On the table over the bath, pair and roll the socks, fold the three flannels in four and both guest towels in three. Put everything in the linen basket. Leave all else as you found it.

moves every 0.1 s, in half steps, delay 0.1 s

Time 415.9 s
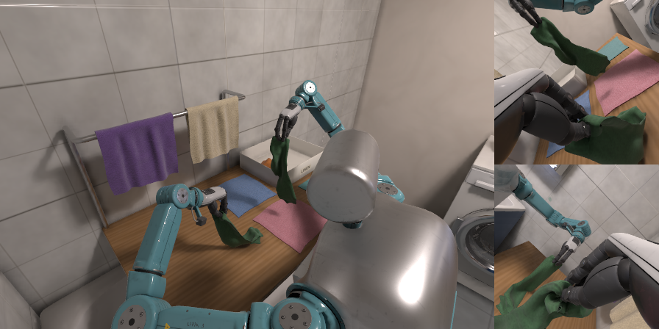C531 R532595462475593472439463431000t515535625i521550626m503551627e599609467 L476638403518596523441530425000t515465625i522450626m504452625e447629310

L482532473
L480532472499498501500
L480532472500496500500
L483532472500494500500
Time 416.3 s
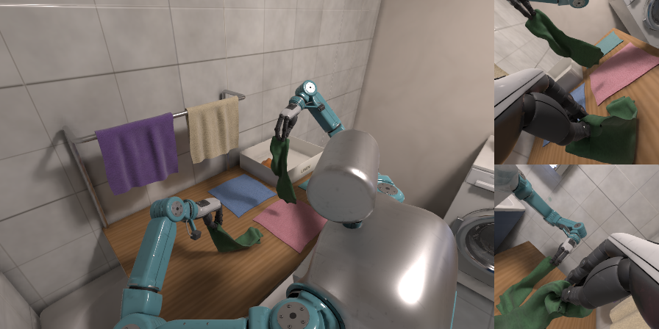C531 R532595462475593472439463431000t515535625i521550626m503551627e599609467 L472645397517596523442529423000t515465625i522450626m504452625e447632302

L483534472e502506460
L483532472500496500500
L485532471500494500500
L485532471500494500500
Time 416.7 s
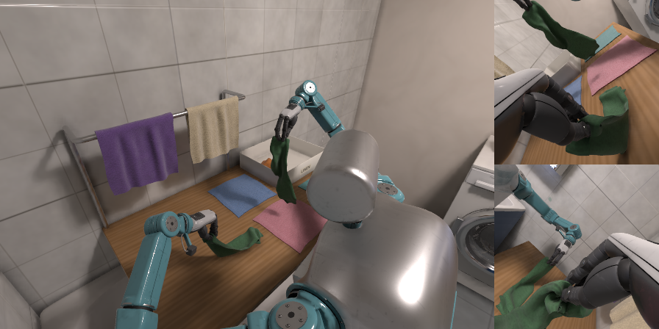C531 R532595462475593472439463431000t515535625i521550626m503551627e599609467 L469652391516596524445529421000t515465625i522450626m504452625e448634293

L485532471500496500500
L485532471500496500500
L486528472500496500500
L489524475499496499500
